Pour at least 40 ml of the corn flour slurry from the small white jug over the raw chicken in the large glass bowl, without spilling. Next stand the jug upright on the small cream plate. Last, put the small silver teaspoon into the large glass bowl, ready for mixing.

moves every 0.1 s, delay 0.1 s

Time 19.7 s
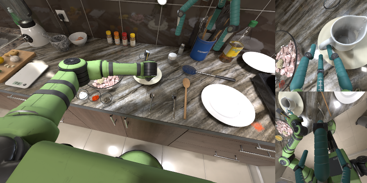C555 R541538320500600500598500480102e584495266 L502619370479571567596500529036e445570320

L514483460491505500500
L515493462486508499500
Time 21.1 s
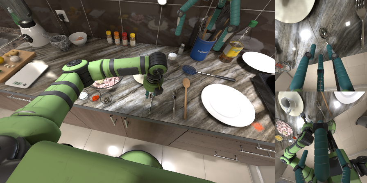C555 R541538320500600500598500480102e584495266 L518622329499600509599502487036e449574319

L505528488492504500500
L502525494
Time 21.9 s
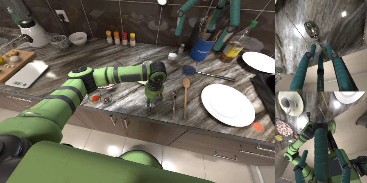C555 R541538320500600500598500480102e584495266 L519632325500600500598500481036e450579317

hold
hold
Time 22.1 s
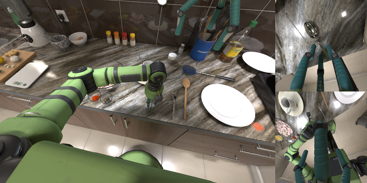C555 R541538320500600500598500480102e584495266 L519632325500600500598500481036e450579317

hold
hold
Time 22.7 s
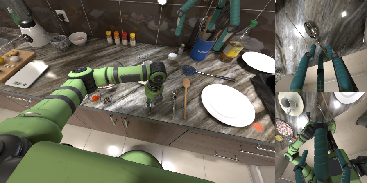C555 R541538320500600500598500480102e584495266 L519632325500600500598500482036e450579317

L500511501500500500497
L500511500
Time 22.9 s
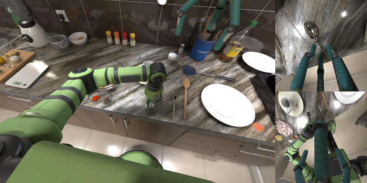C555 R541538320500600500598500480102e584495266 L519634325500600500598500481036e450580317

L500509500
L500506500
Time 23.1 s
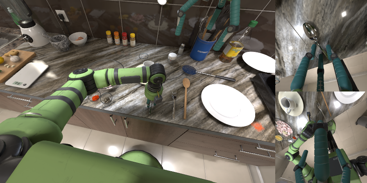C555 R541538320500600500598500480102e584495266 L519636325500600500598500481033e450580317

hold
hold
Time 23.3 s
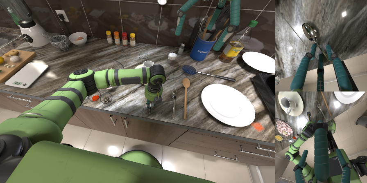C555 R541538320500600500598500480102e584495266 L519637325500600500598500482033e450581316

L500500500500500500490
hold
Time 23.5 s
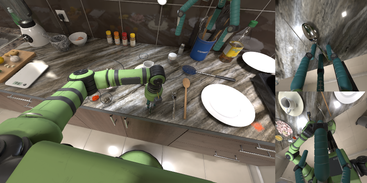C555 R541538320500600500598500480102e584495266 L519637325500600500598500482033e450581316

hold
hold
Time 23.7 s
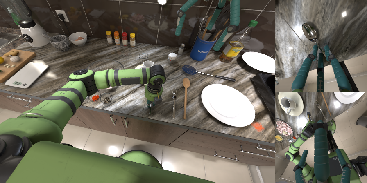C555 R541538320500600500598500480102e584495266 L519637325500600500598500482023e450581316

L500500500500500500477
hold
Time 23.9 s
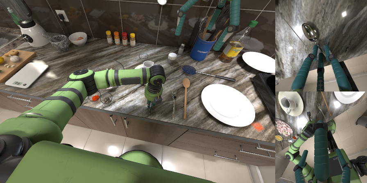C555 R541538320500600500598500480102e584495266 L519637325500600500598500482020e450581316

hold
hold
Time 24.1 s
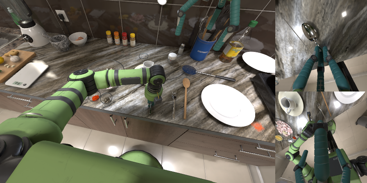C555 R541538320500600500598500480102e584495266 L519637325500600500598500482012e450581316

hold
hold
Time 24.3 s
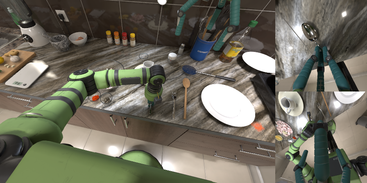C555 R541538320500600500598500480102e584495266 L519637325500600500598500482011e450581316

hold
hold
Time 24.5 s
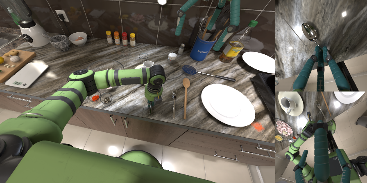C555 R541538320500600500598500480102e584495266 L519637325500600500598500482011e450581316

hold
hold
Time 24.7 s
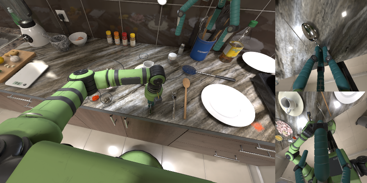C555 R541538320500600500598500480102e584495266 L519637325500600500598500482011e450581316

hold
hold
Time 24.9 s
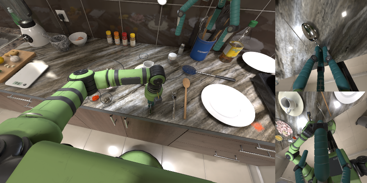C555 R541538320500600500598500480102e584495266 L519637325500600500598500482011e450581316

hold
L500495500
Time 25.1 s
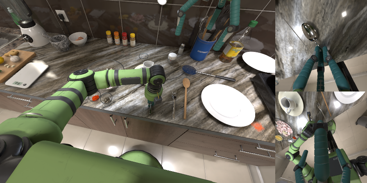C555 R541538320500600500598500480102e584495266 L519637325500600500598500482011e450581316

L498489501
L493479504500498500500
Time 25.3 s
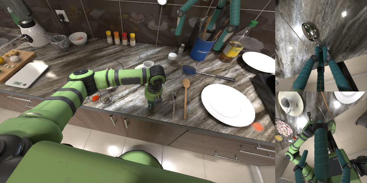C555 R541538320500600500598500480102e584495266 L519636325500600500598500481011e450580317

L485472508499496500500
L473466515498492499500e474481506
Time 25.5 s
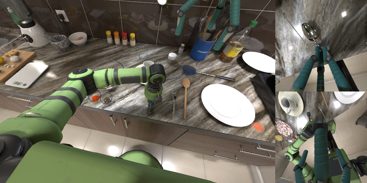C555 R541538320500600500598500480102e584495266 L518633326500600500598500482011e448579317

L462463520497489499500
L451463526497486499500
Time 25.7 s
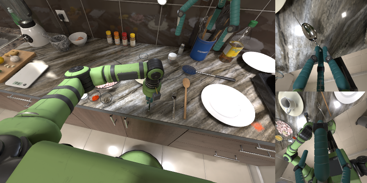C555 R541538320500600500598500480102e584495266 L514628328500600499599499486011e443575318

L446464528496485500500
L443467530496484500500
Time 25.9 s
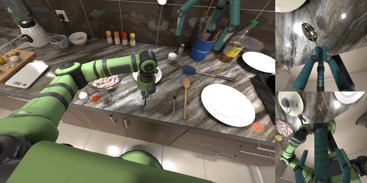C555 R541538320500600500598500480102e584495266 L506621332501600497600498495011e436572318

L443470530496483500500
L442476532496481500500
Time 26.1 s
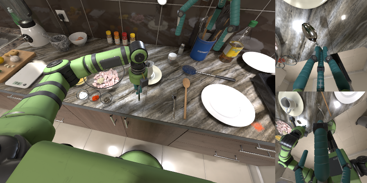C555 R541538320500600500598500480102e584495266 L497616337502600495600498503011e429569317

L441483532495479499500
L440492533495477499500
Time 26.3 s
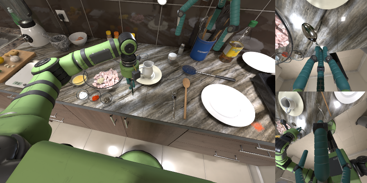C555 R541538320500600500598500480102e584495266 L488612342503600493599498514011e423567316

L440498533495476499500
L443506531495477499500
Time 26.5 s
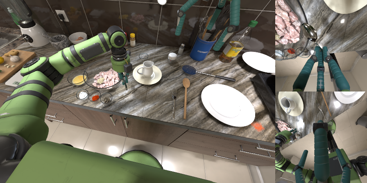C555 R541538320500600500598500480102e584495266 L478611348505599490596498527011e417566314

L447513529495478499500
L456522523496481500500
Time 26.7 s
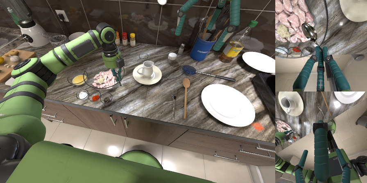C555 R541538320500600500598500480102e584495266 L469612353507599488592498539011e414566312

L465529518497484500500
L477531511498489500500
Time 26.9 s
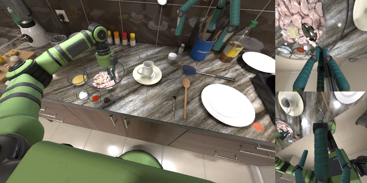C555 R541538320500600500598500480102e584495266 L462615357509599486587499549011e412568311

L485529507499493500500
L492521503
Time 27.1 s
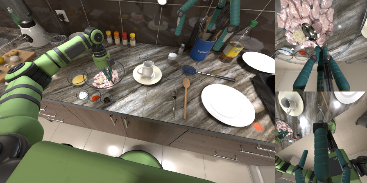C555 R541538320500600500598500480102e584495266 L458620358510598485584500554011e412569310

L496513501
L499506500
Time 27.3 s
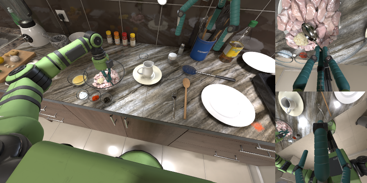C555 R541538320500600500598500480102e584495266 L456624359510598485583500556011e411570309

hold
hold
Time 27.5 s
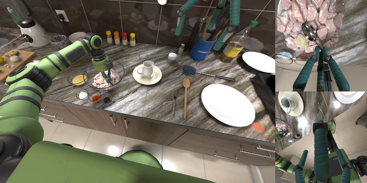C555 R541538320500600500598500480102e584495266 L456625359510598486583500556011e411571309

hold
hold
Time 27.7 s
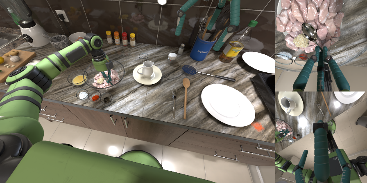C555 R541538320500600500598500480102e584495267 L456625359510598486583500556011e411571309

hold
hold
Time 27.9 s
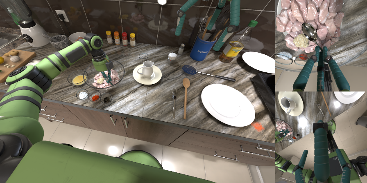C555 R541538320500600500598500480102e584495266 L456625359510598486583500556011e411571309

L500501500500500500519
hold
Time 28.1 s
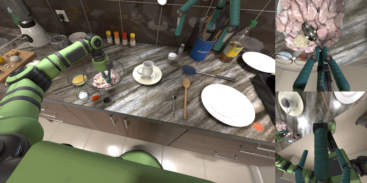C555 R541538320500600500598500480102e584495267 L456625359510598486583500556011e411571309

hold
hold
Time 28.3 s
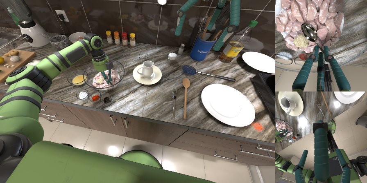C555 R541538320500600500598500480102e584495266 L456625359510598486583500556031e411571309

L500497500
L500492500
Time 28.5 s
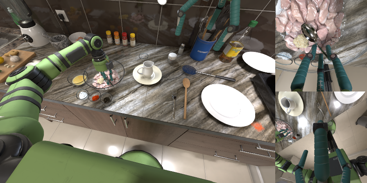C555 R541538320500600500598500480102e584495266 L456625359510598486583500556030e411571309

L500483500500500500509e498489502
L500472499
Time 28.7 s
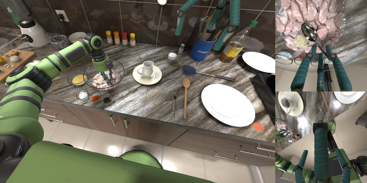C555 R541538320500600500598500480102e584495266 L456624359510598486583500556031e411570309

L500461495500500500528
L500452490
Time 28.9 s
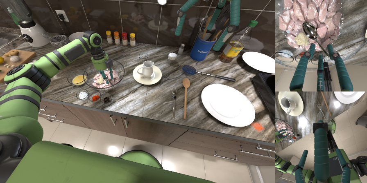C555 R541538320500600500598500480102e584495266 L456619359510598486583500556043e410567310

L500449486500500500540
L499451483500500500528
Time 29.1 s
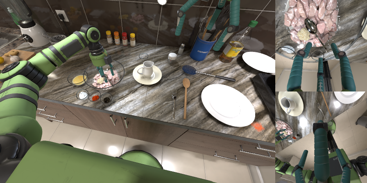C555 R541538320500600500598500480102e584495266 L456612357510599486583500556067e409564309

L499460483499500500528e490482496
L499471486e492483497
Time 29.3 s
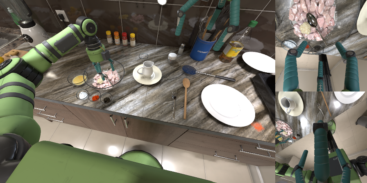C555 R541538320500600500598500480102e584495267 L456604354510599486583499556096e407561309

L499483491e494485498
L499492496
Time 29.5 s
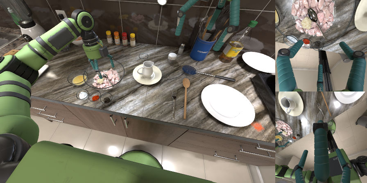C555 R541538320500600500598500480102e584495267 L456599352510599486583500556102e406559308

hold
L500499500
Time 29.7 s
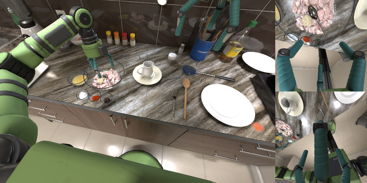C555 R541538320500600500598500480102e584495266 L456598352510598486583500556102e406557308

L500500500500500500500
hold
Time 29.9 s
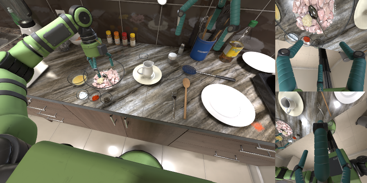C555 R541538320500600500598500480102e584495266 L456597351510598485583500556102e406557308

hold
hold
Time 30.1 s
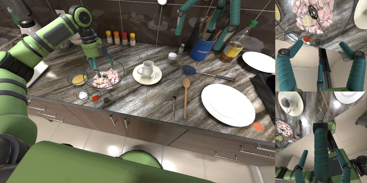C555 R541538320500600500598500480102e584495266 L456597351510598486583500556102e406557308

hold
hold
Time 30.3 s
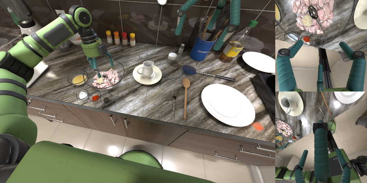C555 R541538320500600500598500480102e584495266 L456597351510598486583500556102e406557308

hold
hold
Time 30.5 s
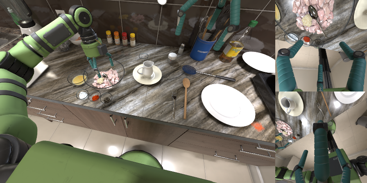C555 R541538320500600500598500480102e584495266 L456597351510598486583500556102e406557308

hold
hold
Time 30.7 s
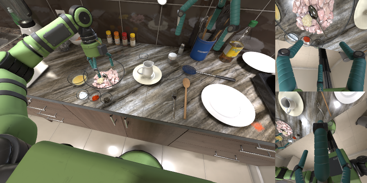C555 R541538320500600500598500480102e584495266 L456597351510598486583500556102e406557308

hold
hold
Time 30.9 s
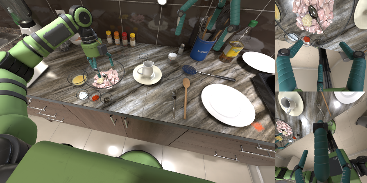C555 R541538320500600500598500480102e584495266 L456597351510598486583500556102e406557308

hold
hold
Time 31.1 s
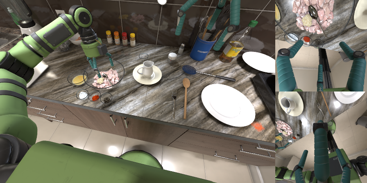C555 R541538320500600500598500480102e584495266 L456597351510598486583500556102e406557308

hold
hold
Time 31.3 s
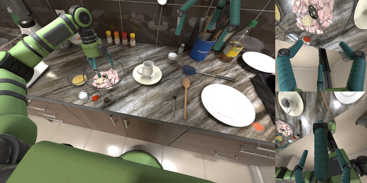C555 R541538320500600500598500480102e584495266 L456597351510598486583500556102e406557308

hold
hold
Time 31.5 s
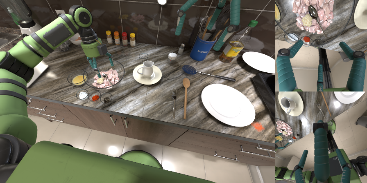C555 R541538320500600500598500480102e584495266 L456597351510598486583500556102e406557308

hold
hold
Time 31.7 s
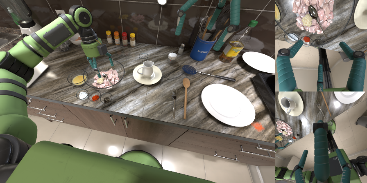C555 R541538320500600500598500480102e584495266 L456597351510598486583500556102e406557308

hold
hold
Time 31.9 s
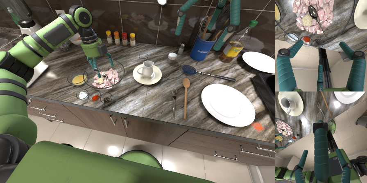C555 R541538320500600500598500480102e584495266 L456597351510598486583500556102e406557308

hold
hold
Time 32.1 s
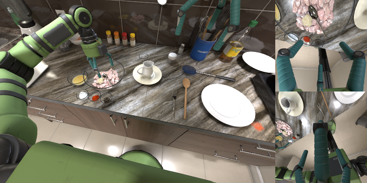C555 R541538320500600500598500480102e584495266 L456597351510598486583500556102e406557308

hold
hold
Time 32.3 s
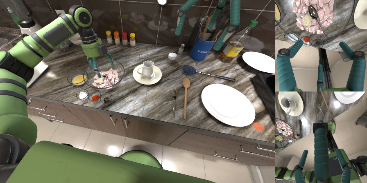C555 R541538320500600500598500480102e584495266 L456597351510598486583500556102e406557308

hold
hold
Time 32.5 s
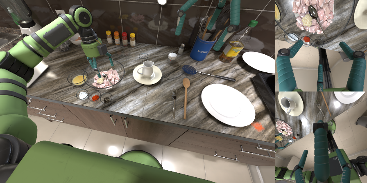C555 R541538320500600500598500480102e584495266 L456597351510598486583500556102e406557308

done
